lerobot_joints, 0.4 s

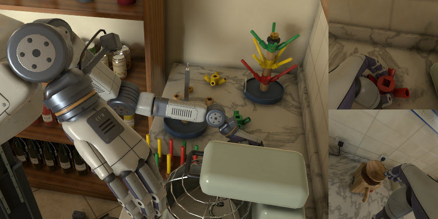R joints 102 22 -63 82 -116 102 -129, 619 -87 555, 0 0 -100, 100 0 0, 96, tips 15 -12 123, 21 106 124, 4 106 125, -13 107 122, -28 104 102. L joints 16 29 15 60 45 -36 25, 623 532 35, 49 -42 -77, -65 -76 0, 35, tips 15 -23 124, 23 -73 125, 6 -72 125, -10 -40 64, -22 -39 58. Torso joints 878. Base. Camera 859 -326 969, -45 63 -63, 82 58 -1
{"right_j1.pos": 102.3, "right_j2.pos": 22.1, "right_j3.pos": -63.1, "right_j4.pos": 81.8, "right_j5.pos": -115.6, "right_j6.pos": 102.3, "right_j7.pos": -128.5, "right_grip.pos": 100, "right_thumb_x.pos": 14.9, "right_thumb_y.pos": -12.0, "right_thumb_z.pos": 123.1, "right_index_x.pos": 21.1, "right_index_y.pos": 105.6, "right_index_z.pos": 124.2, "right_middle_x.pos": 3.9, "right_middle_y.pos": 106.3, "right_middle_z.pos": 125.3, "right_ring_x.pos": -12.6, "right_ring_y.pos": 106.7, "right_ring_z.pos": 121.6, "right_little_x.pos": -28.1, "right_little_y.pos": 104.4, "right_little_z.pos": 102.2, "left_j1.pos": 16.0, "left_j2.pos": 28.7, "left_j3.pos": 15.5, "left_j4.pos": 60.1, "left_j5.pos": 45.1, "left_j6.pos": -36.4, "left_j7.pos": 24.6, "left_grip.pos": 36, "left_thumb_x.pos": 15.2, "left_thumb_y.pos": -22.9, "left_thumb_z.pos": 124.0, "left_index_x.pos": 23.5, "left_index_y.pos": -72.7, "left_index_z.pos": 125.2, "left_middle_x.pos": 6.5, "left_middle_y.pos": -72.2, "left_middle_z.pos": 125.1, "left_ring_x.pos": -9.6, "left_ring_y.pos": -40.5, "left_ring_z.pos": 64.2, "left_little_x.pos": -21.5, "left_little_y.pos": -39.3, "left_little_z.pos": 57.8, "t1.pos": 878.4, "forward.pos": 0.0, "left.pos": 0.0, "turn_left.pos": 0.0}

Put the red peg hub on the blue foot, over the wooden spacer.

{"right_j1.pos": 102.3, "right_j2.pos": 22.2, "right_j3.pos": -63.0, "right_j4.pos": 82.0, "right_j5.pos": -115.6, "right_j6.pos": 102.4, "right_j7.pos": -128.4, "right_grip.pos": 100, "right_thumb_x.pos": 14.9, "right_thumb_y.pos": -12.0, "right_thumb_z.pos": 123.1, "right_index_x.pos": 21.1, "right_index_y.pos": 105.6, "right_index_z.pos": 124.3, "right_middle_x.pos": 3.9, "right_middle_y.pos": 106.3, "right_middle_z.pos": 125.3, "right_ring_x.pos": -12.6, "right_ring_y.pos": 106.7, "right_ring_z.pos": 121.6, "right_little_x.pos": -28.1, "right_little_y.pos": 104.3, "right_little_z.pos": 102.2, "left_j1.pos": 11.5, "left_j2.pos": 30.2, "left_j3.pos": 18.7, "left_j4.pos": 72.7, "left_j5.pos": 40.5, "left_j6.pos": -44.3, "left_j7.pos": 33.3, "left_grip.pos": 20, "left_thumb_x.pos": 16.0, "left_thumb_y.pos": -38.8, "left_thumb_z.pos": 120.4, "left_index_x.pos": 22.5, "left_index_y.pos": -63.1, "left_index_z.pos": 123.3, "left_middle_x.pos": 5.5, "left_middle_y.pos": -63.2, "left_middle_z.pos": 122.1, "left_ring_x.pos": -9.5, "left_ring_y.pos": -40.4, "left_ring_z.pos": 60.0, "left_little_x.pos": -20.1, "left_little_y.pos": -39.7, "left_little_z.pos": 55.0, "t1.pos": 878.5, "forward.pos": 0.0, "left.pos": 0.0, "turn_left.pos": 0.0}
